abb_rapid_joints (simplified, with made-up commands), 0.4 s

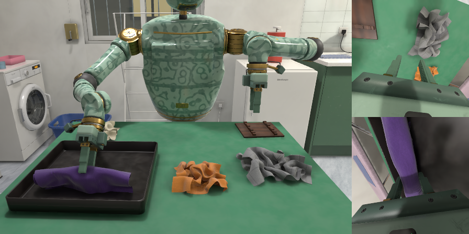R joints 65 32 -56 75 54 -71 -32, 708 -250 59, 65 0 -76, -76 -1 -65, 42. L joints 94 61 -80 122 118 -111 6, 457 267 173, 17 0 -99, 99 0 17, 46. Torso joints 283. Base. Camera 1364 59 479, -93 -7 -36, -7 100 -1
T_ROB_R: MoveAbsJ [64.5,31.8,-56.4,74.7,53.7,-70.9,-32.3], v10, fine, tool0;
T_ROB_R: g_MoveTo 42.3;
T_ROB_L: MoveAbsJ [93.8,61.4,-79.6,122.1,117.8,-110.8,6.2], v10, fine, tool0;
T_ROB_L: g_MoveTo 46.4;
Set_torso [282.6];
Set_base [0.0,0.0,0.0];

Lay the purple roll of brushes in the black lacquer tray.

T_ROB_R: MoveAbsJ [67.1,27.4,-56.8,64.4,54.3,-66.8,-38.1], v150, fine, tool0;
T_ROB_R: g_MoveTo 40.5;
Set_base [0.2,0.0,0.0];
